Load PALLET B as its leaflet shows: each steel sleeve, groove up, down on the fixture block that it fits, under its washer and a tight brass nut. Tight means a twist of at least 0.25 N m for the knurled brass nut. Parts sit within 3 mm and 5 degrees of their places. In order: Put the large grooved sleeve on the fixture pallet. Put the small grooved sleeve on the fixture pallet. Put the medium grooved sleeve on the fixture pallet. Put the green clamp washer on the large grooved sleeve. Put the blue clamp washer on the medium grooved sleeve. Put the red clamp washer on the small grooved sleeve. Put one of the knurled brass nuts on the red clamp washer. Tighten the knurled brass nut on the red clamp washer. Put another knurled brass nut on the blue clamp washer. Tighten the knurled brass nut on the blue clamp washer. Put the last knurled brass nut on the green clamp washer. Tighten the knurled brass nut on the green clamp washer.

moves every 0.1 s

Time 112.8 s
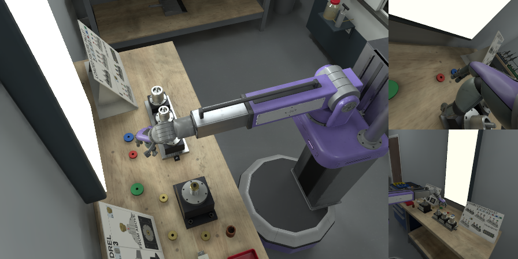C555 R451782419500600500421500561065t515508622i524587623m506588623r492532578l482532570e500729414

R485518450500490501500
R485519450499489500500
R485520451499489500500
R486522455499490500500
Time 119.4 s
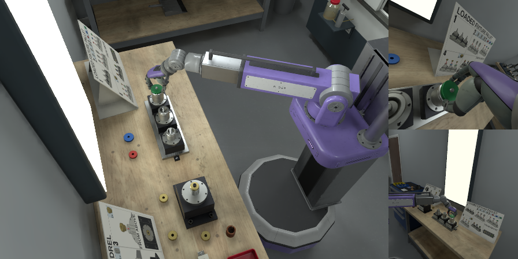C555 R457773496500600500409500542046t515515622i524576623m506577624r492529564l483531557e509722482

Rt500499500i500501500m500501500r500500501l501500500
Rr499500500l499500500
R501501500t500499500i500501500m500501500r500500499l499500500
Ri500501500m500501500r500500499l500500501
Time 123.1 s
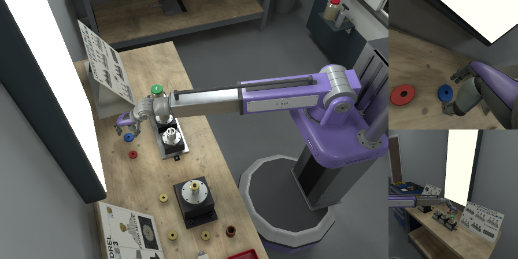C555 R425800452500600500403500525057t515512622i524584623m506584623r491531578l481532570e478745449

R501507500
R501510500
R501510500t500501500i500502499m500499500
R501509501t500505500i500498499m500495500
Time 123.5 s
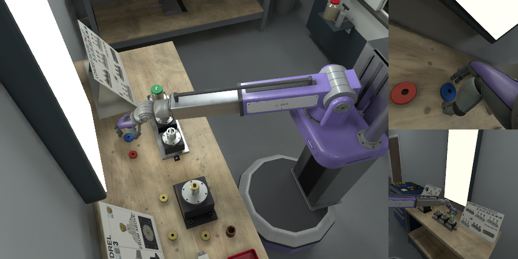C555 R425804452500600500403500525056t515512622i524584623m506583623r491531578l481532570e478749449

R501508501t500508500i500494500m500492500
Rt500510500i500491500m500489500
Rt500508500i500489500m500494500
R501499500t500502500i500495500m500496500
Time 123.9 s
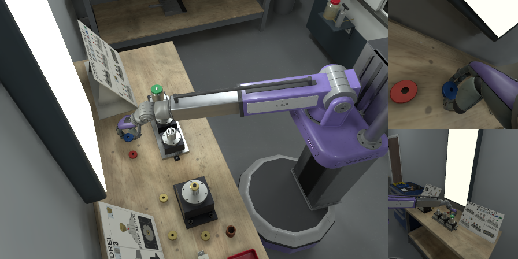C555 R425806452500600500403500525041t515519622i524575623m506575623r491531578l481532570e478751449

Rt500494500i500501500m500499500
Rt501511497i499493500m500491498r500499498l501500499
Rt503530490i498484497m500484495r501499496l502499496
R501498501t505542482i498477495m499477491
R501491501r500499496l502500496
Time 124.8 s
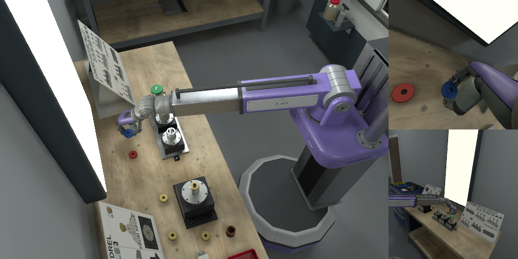C555 R427795453500600500403500525036t515520622i525572623m506571623r492529572l484531563e481742450

R529455512t502526492i498485497m500485495r500499496
R536457515t501520494i498488498m501488496r500499496l500500497
R540462516t500515496i498491499m500490497r500499496l501500497
R544466518t500513497i498493499m500492498r500500496
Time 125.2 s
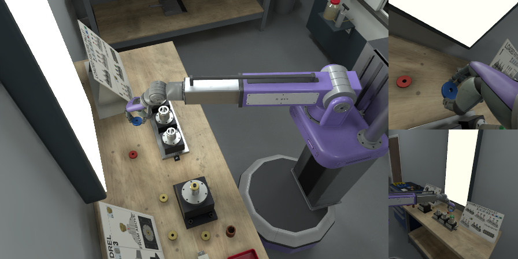C555 R440779458499600500403500525037t515519622i525572623m506571623r492528567l483530558e493728454

R546468519m500491498
R547471519t501518496i498491498m500490497r500501497l500501500
R546474519t502524494i498488498m500487496
R540481516t502527492i498487497m500486495
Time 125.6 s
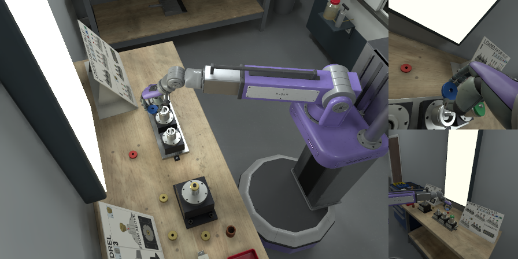C555 R457768465499600500403499525038t515518622i524571623m505571623r492529565l483531556e511718460

R532490514t503529491i498486497m500485494
R520500508
R510507505i497486497
R503507502t503530491
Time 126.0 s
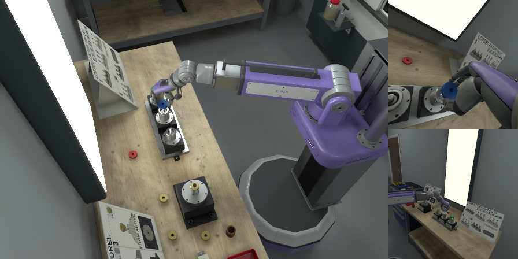C555 R466767469500600500403500525037t515519622i525571623m505570623r492529564l483531556e519718463

R501503501t502528491
R501500500
Rt502527492i498487498m501486496
hold
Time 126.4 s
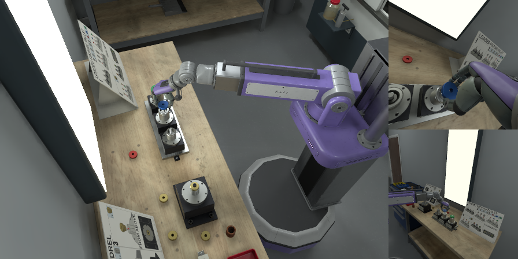C555 R466768469500600500403500525037t515519622i524571623m505570623r492529564l483531556e520718463

Rt502525493m501487496
Rt501524493i498488497
R500500500t501521495i498489498m500488496
Rt501519495i498490498m500489496
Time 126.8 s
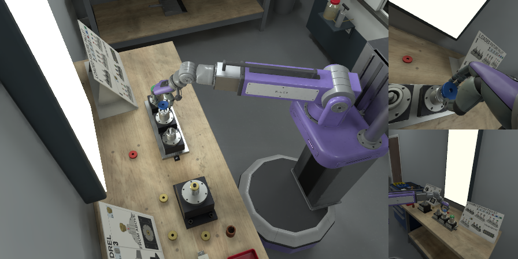C555 R466768469500600500403500525037t515518622i524571623m506571623r492529564l483531556e519718463

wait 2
Rt502523494i498489498m500488496
Rt502526492i498487497m500486495
R501501501t502528492i497486497
R501505502
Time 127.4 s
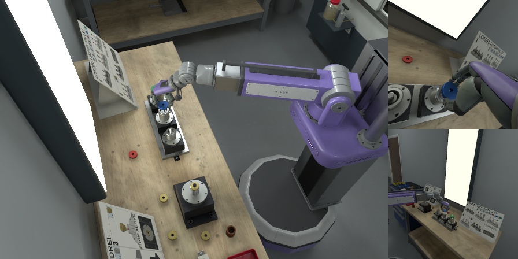C555 R466768469500600500403500525037t515519622i524571623m506571623r492529564l483531556e519719463

R500510502t502529491m500485494
R500512501i498486497
R500512500
R501510500
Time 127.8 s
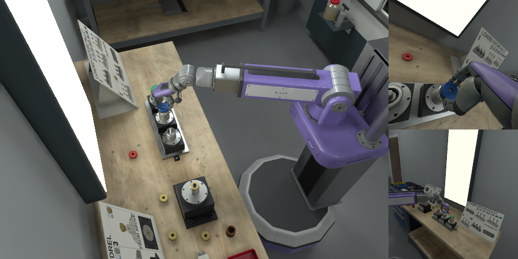C555 R466773469500600500403500525037t515519622i524571623m506570623r492529564l483531556e519722464

R501508500t501515497i499493499m500493498
R501505501t500499500i499500500m500500501r500500501l500500501
Ri499501500m500501500r500501500l500501500
Rr500500499l501500500
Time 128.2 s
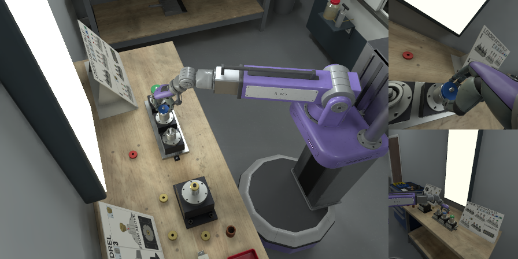C555 R466775470500600500403500525041t515516622i524573623m505572623r492529565l483532557e519724464

Rt500500499i500501500m500501499r500500499l500500499
Rt500499500
Rt500496500i500504500m500505500r500500501l500500501
Rt500493500i500509500m500512500r500500503l500499506
Rt500495500i500509500m501510500r499501510l500499508
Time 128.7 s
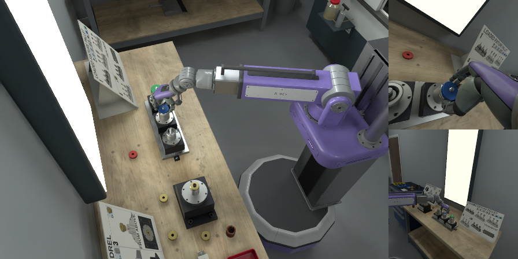C555 R466775470500600500403500525053t515511622i524580623m506580623r492529567l483531559e519724464

Rt500499500i500505500m501505500l500500506
R500498500l500501508
R500491500t500502500r500502505l499502507
R499484498500499500500r500501503l500501503
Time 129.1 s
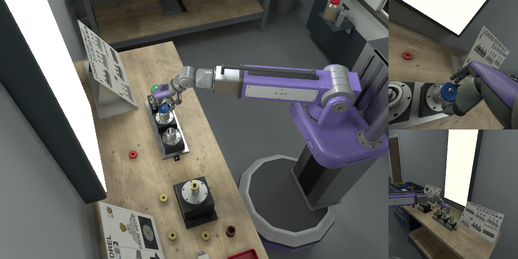C555 R466773470500600500403500525055t515512622i524583623m506583623r492531576l482532568e519724464

R494483492500498500500r500501502l500501502
R487488484500497500500t500501500i500498500m500498500l500500503
R478499474500496500500i500499500m500499500
R471510466500496500500t500510499i499495500m500495499r500500499l500500501
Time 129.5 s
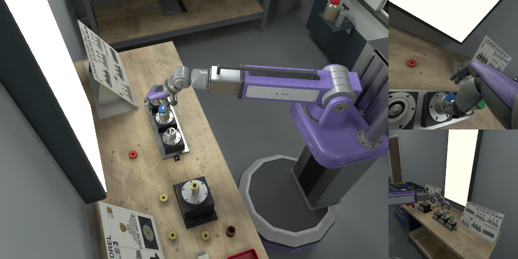C555 R460770462500600500402500521053t515513622i524582623m506581623r492531578l482532570e515720460

R468521462500496500500t500501500i500499500m500499500r499500500l500501501
R467525461500496500500t500503500i500498500m500498500
R468528461499496500500t501511498i500494500m500494499r500499497l501500498
R468528462499496501500t500498500i500499500m499500500r501500500l501500501
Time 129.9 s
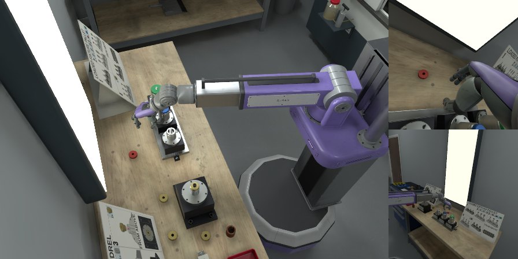C555 R447781447501600500401501516039t516522621i524577623m506576622r491531577l482532569e502727448

R469530463499496501500t500497501i500501500m500501501
R470531464500496501500t499493501m500504501r500500501
R473532467500496501500
R477531472500496501500
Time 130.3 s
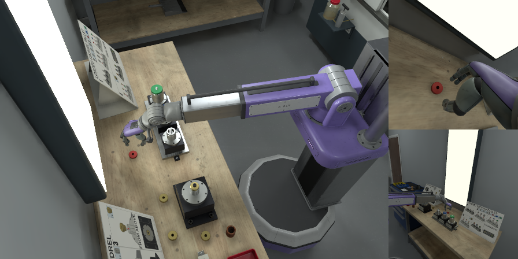C555 R436793433500600501401500511048t515516622i524579623m506580623r492531579l482532571e490738437

R486526483
R493520492499498500500
R499511499
hold
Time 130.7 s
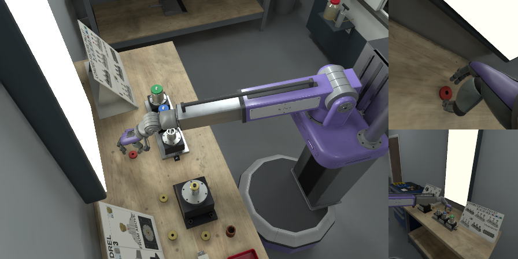C555 R433800429501600500400501508048t515516622i524579623m506580623r491531579l482532571e485745434

hold
hold
hold
R501504500
R501510500t500503500i500499500m500498500
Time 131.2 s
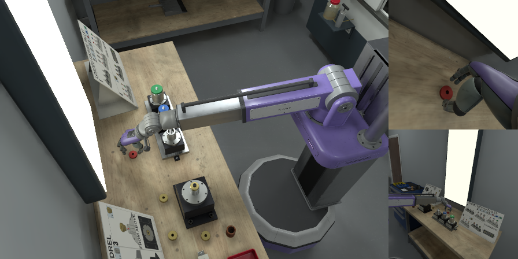C555 R433801429500600500400500508048t515516622i524579623m506580623r491531579l482532571e485746434

R501514500t500506500i500495500m500494500
R501513501t500509500i500492500m500491500
R501507501t500511500i500489500m500489500
Ri500494500m500494500
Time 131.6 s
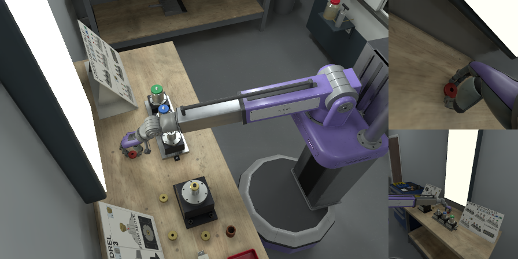C555 R433806429500600500400500508032t515524622i524571623m506571624r491531579l482532571e485750434

Rt500498500i500496500m500499500
Rt501515495i499491498m500491496r500499497l500500498
Rt503531487i498483496m499483493r500499496l501499497
R501495501t505540481i497480494m499479491r500499496l502499496
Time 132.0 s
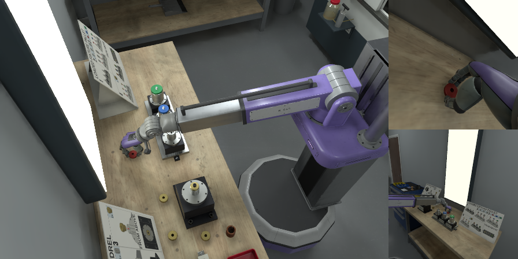C555 R433806429500600500400500508029t515525622i524568623m506570623r492531576l482531568e485750434

R502488501t505540480i497479494m499479491r500499496l502500496
R507478502t506541479i497477493m499477490r500499496l502500496
R516469505t505539481m499477491r500499496l501499496
R527464508t505537482i497479494m500479491r500499496l501499496
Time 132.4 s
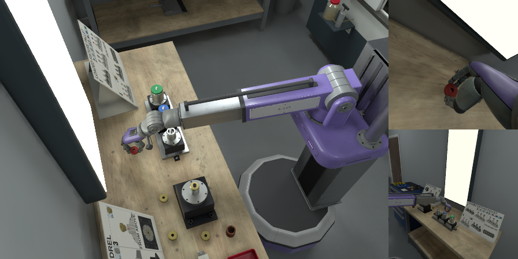C555 R437797431500600500400500508028t515525622i524568623m504569623r492529572l483531563e488744435

R535462510t504533485i497482495m501481493r500499496l501499496
R539462511500500500500t503529488i497484496m501483494r500499496
R541463511t503527490i498486497m500485495r500499496l500500498
R542465512t502524491i498487497m500486495r500499496l500501498
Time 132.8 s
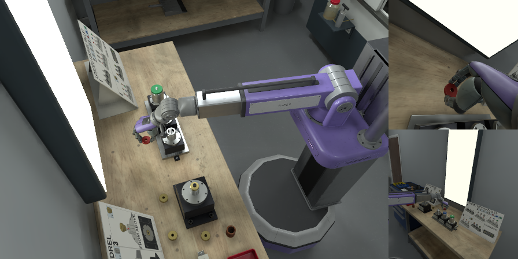C555 R452783435500600500400500508029t515525622i524569623m506570623r492528568l484530559e503732438

R543466512t502523492i499488497m500487495r500500496
R543467512t502521493m500487496l500501499
R543469512r500500497
R539474511t502525491i498487497m500486495r500500497
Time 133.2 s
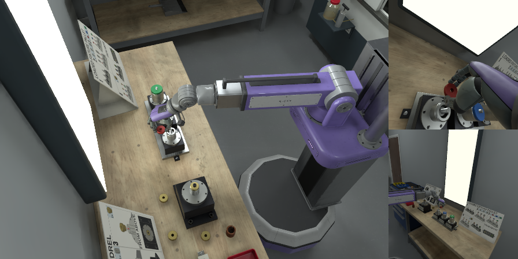C555 R468770439500600500400500508029t515524622i524568623m506570623r492528565l483531557e519722443

R533483510t503529489i498486497m499484494
R523494507t503531488i497485497m499483494r500501498l501500500
R512504504t504532487i497484496m499483493
R504507501t504531487
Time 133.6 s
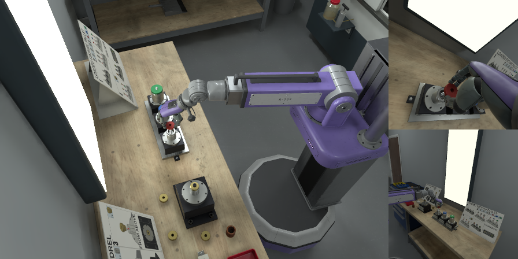C555 R476769442500600500400500508029t515525622i523568623m506570623r492529564l483531556e529719445

R501505501t503529489i498485496m500484494
hold
Rt503528490i499486497m500485495
hold
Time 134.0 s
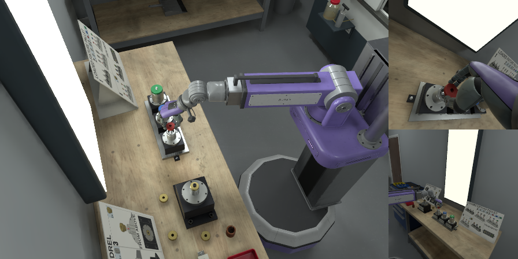C555 R476770442500600500400500508029t515524622i524568623m507570623r492529564l483531556e529720445

Rt503526490i498487497m499486495
R501503499t503525491i498488497
R501507498t503524492m499487495
R501511499t503523492i498489497
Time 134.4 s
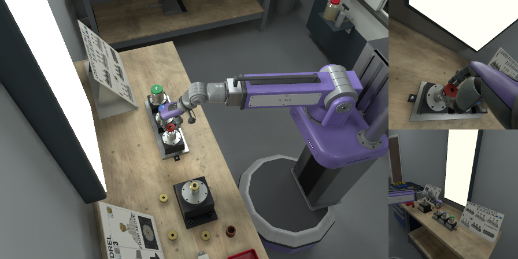C555 R476772441500600500400500508029t515524622i524568623m506570623r492529564l483531556e529721445

R500511500t503525491i498488497
R501511501t503526490i498487497m500486495
R501510500t502521493i499490498m500489496
R501507500t500507498i499497499m500496499r500500499
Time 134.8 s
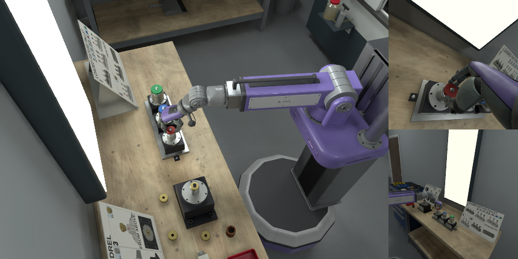C555 R476776441500600500400500508029t515524622i524568623m506570623r492529564l483531556e529725445

R500503500t500499500i499500500m499500500r500500499
Ri500501500m500501500r499500500
Rt501499500i500501500r499500500
Ri500501500m500501500r500500499
Rt500498500i500503500m500503500r500500499
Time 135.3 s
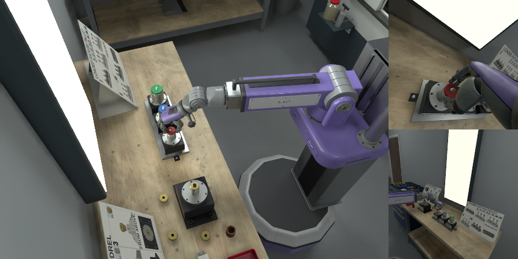C555 R476777441500600500400500508034t515522622i524570623m506572623r492529565l483531556e529725445

Rt500494500i500506500m500507500r500500503l500499503
Rt500493500i500507500r500499505l499500505
Rt500496500r499502509l499501510
Ri500503500r499502507l499501507
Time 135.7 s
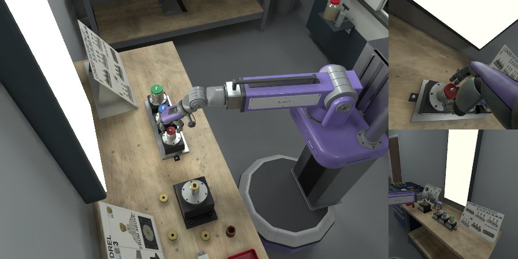C555 R476777441500600500400500508046t515516622i524577623m506578623r492528570l482531561e529725445

R501495501r499501504l500501504
R501487500i500501500r500501503l500501502
R503478493r500501503l500501502
R507472480l500501502
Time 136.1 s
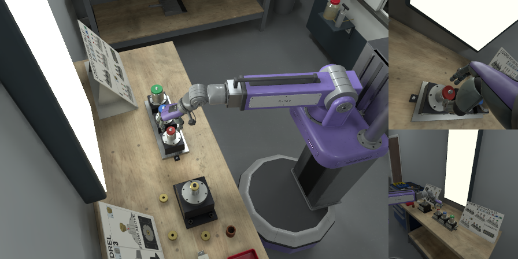C555 R476772440500600500400500508047t515516622i524578623m506579623r492530576l482532566e529722444

R512474466r500501502l500500504
R516479455l500500504
R519485448
R520490445
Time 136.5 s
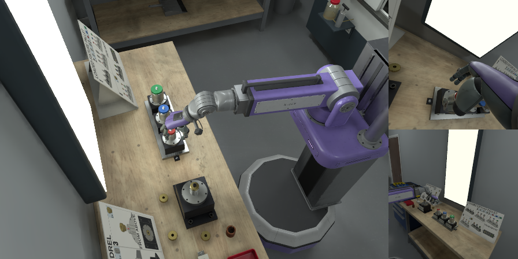C555 R482764424500600500400500508047t515516622i524578623m506579623r492531578l482532570e534715431

R520493444
R519495444
R519496444
R519496445
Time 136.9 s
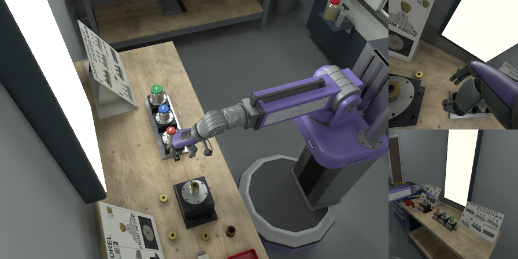C555 R490762400500600501400500509047t515516622i524578623m506579623r492531578l482532570e541714414

R520496444
R520496444
R520496444
R519495445
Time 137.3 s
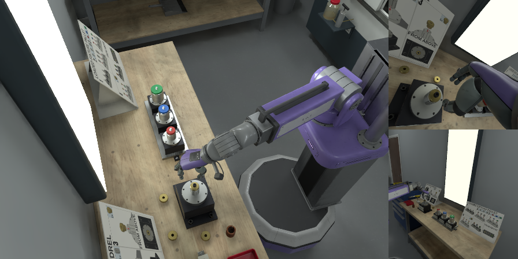C555 R498760378500600501400500509047t515516622i524578623m506579623r492531578l482532570e546713396

R519496445
R520498445
R519503446
R519510447
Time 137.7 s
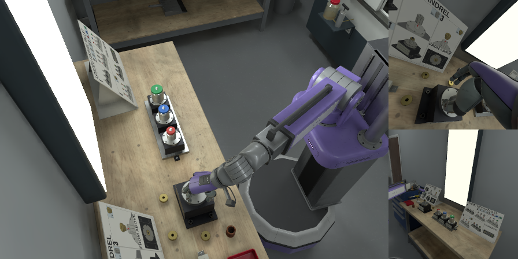C555 R506761356500600501400500509047t515516622i524578623m506579623r492531578l482532570e552712377

R517521452
R514534460
R510545473
R506552485
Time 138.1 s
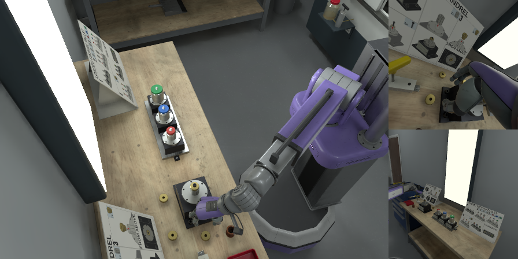C555 R511773342500600501400500509047t515516622i524578623m506579623r492531578l482532570e555722363

R503554494
R501552499
R500544501
R500532502
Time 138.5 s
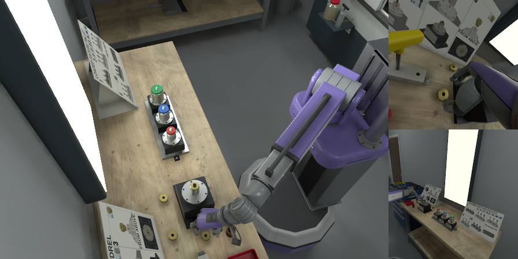C555 R511795340500600500400500508047t515516622i524578623m506579623r492531578l482532570e555739361

R500518502
hold
R500501501
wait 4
R500498501
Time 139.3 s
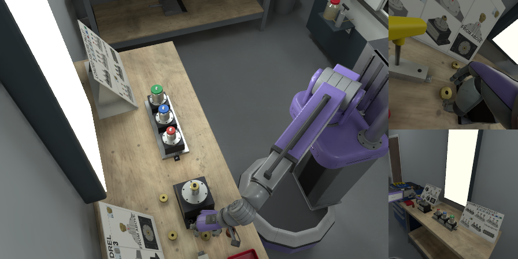C555 R511798341500600500400500508047t515516622i524578623m506579623r492531578l482532570e555743361

hold
hold
hold
R501503501
R501508501
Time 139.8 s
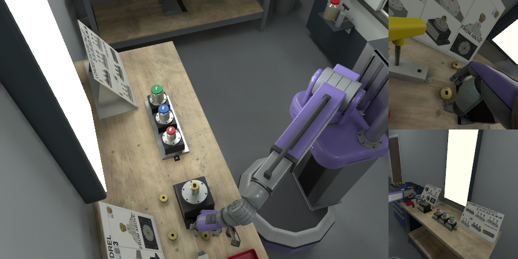C555 R511798341500600500400500508047t515516622i524578623m506579623r492531578l482532570e555743361

R501511501
R500511501t500501500i500498500m500497499
R500511501t500505500i500495500m500494499
R500509501t500508500i500491500m500491500
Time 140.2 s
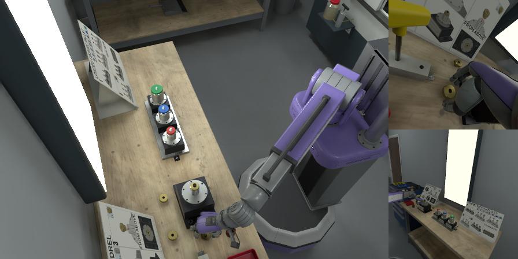C555 R511803341500600500400500508044t515517622i524577623m506576623r492531578l482532570e555747361

R500505501t500510500i500490500m500489500
Rt500510500i500495500m500496500
Rt500497500i500495500
Rt501508497i499496499m500495498l501500500
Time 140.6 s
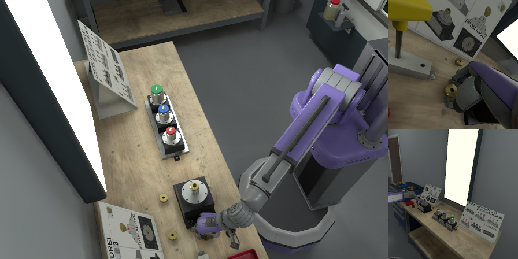C555 R511804340500600500400500508031t515523623i524569623m506570623r492531578l482532570e555748361

Rt502524491i498487497m499485495r500499496l501500497
Rt505540481i497481494m499478491l502499496
R501498501t505542479i497478493m499477490r500499496
R501490501500499500500t505542479i497478493m499477490r500499496l502499496
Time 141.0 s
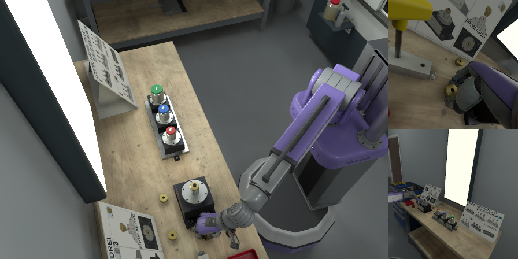C555 R511804341500600500400500508027t516525621i523567623m506568623r492531575l483531567e555748361

R500479501500498500500m499476489r500499496l501499496
R500464501500495500500t504540480m500477490r500499496
R500452501500493500500t503536483i499480494m504481492r500499496l501500496
R501442501500490500500t502533486i499481495m506484494r500499496
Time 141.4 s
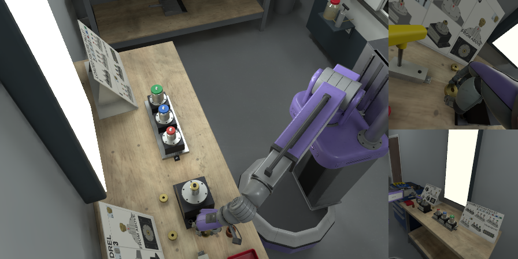C555 R511792341500600501400500503026t516525621i523567623m502566622r492529571l483530562e555738363

R500439502499488500500t501530488i499483496m504485494r500499496l501500497
R498438507499486500500t501527490i497485497m501485494r500499496l500500497
R496442515500486500500t502524492i497488497m500486494r500499496
R491449528500485500500t502520493i497490497m500488495r500500496
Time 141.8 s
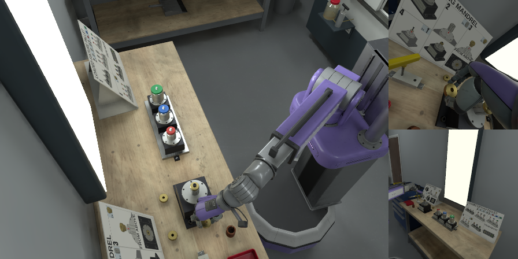C555 R511772342500600500401500488027t513525621i525566623m506568623r492528567l483530558e555719369

R487459540500485500500t503517495i497492498m500490496l500501499
R483473551500485500500t503517495i498493498
R482485556500485500500t504522493i497489498m500487495r499501498
R481494559500485500500t504528490i497486497m499484494
